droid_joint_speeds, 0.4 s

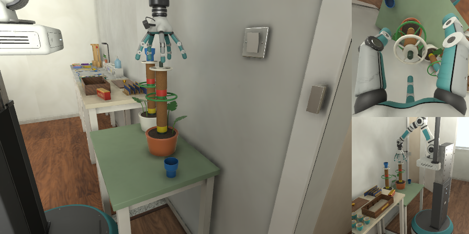R joints -5 22 114 -1 43 -74, 538 41 442, 2 -1 -100, 18 98 0, 131, tips 0 -75 150, 94 -31 142, 43 59 151, -43 59 151, -94 -31 142. Torso joints 821. Camera 289 -809 510, 33 87 -36, 94 -35 1

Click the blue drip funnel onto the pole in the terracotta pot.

[0.00, 0.00, 0.00, 0.00, 0.00, 0.00, 0.00, 0.000, -0.012, -0.003, 0.000, 0.000, 0.000, 0.001, 0.002, 0.000, -0.001, 0.002, 0.000, 0.000, 0.000, 0.000, 0.000]
